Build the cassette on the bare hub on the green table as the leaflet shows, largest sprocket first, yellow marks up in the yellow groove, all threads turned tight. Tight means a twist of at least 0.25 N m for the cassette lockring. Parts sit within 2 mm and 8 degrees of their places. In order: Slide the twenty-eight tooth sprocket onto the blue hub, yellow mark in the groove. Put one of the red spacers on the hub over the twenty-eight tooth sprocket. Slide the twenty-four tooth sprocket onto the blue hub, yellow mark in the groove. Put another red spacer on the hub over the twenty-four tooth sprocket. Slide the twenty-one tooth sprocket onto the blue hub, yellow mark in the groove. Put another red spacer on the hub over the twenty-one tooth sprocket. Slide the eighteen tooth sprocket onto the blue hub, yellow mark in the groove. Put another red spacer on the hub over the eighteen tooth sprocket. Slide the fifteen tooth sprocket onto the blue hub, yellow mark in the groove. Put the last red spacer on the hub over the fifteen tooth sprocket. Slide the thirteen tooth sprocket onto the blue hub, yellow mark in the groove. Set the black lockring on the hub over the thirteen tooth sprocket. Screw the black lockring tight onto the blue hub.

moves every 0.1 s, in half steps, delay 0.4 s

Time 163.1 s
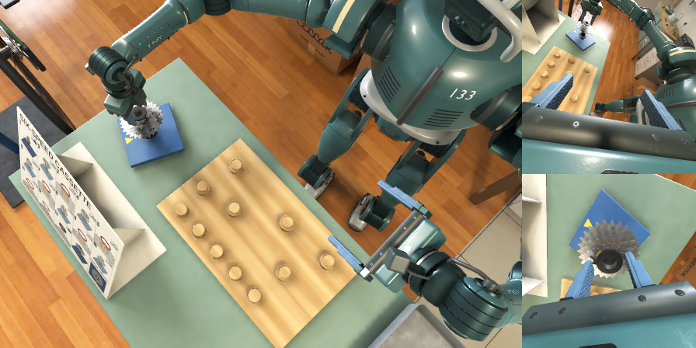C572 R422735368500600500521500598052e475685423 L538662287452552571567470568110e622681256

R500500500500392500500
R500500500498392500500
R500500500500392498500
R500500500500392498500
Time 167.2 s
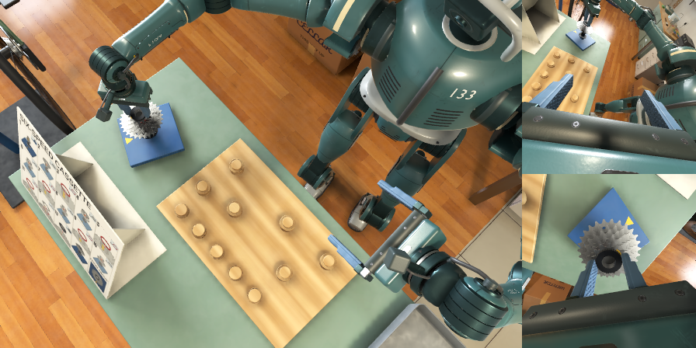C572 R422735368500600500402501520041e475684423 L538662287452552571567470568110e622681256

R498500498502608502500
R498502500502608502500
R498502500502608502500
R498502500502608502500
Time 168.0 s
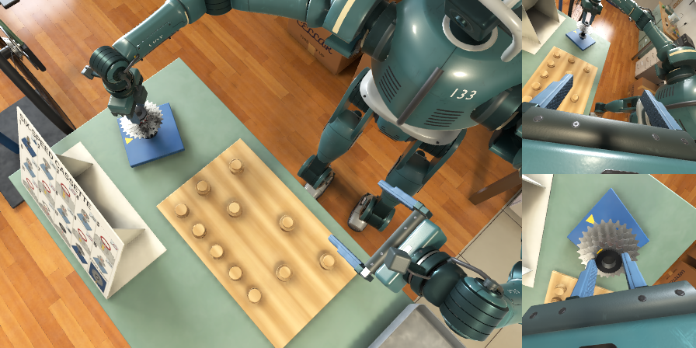C572 R423736368500600500523500597041e475685423 L538662287452552571567470568110e622681256

R498502502500608502500
R498502502500608502500
R498502502500610502500
R498502502502586500500
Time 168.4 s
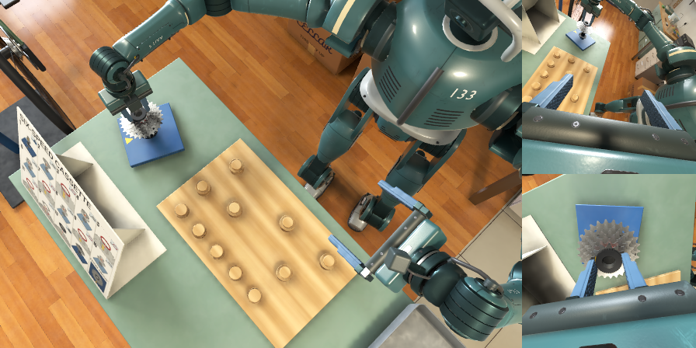C572 R422736368500600500586500552041e475686423 L538662287452552571567470568110e622681256

R498502502502542500500
hold
hold
R498502502500500502511
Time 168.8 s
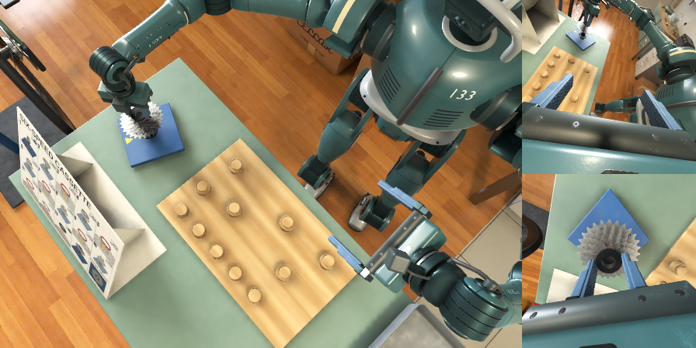C572 R422736368500600499597500476041e475685423 L538662287452552571567470568110e622681256

hold
hold
hold
R502498498500492500500
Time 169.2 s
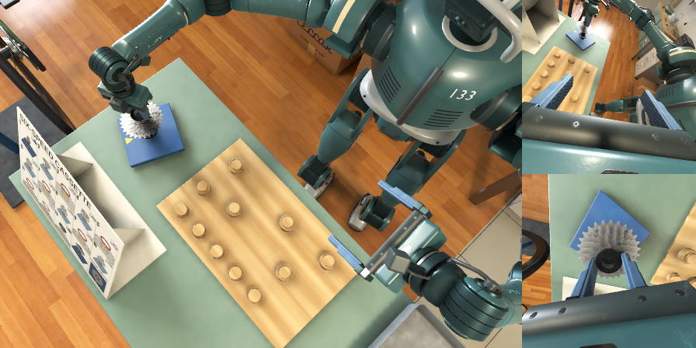C572 R422736368501600500594499466041e475685422 L538662287452552571567470568110e622681256

R500498500500456500500
R500498500500418500500
R500500500500400498500
R500500498500396498500
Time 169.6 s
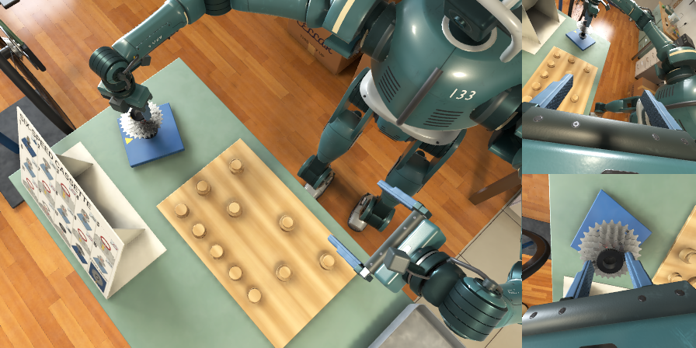C572 R422736368500600500594500466052e475685423 L538662287452552571567470568110e622681256

R500500498500396500500
R500500500500396500500
R500500500500396500500
R500500500500394498500
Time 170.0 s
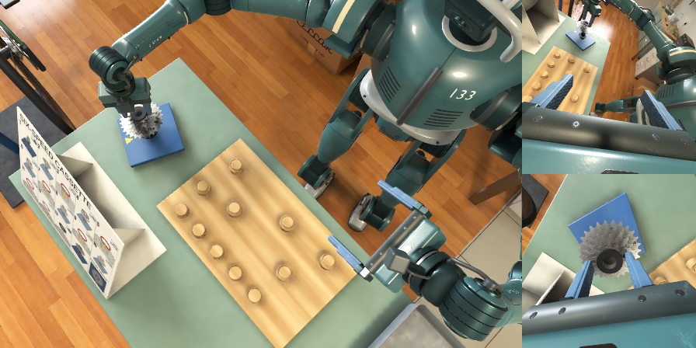C572 R422736368500600500597500524052e475685423 L538662287452552571567470568110e622681256

R500500500500394498500
R500500500500396500500
R500500500498396500500
R500500500500396498500
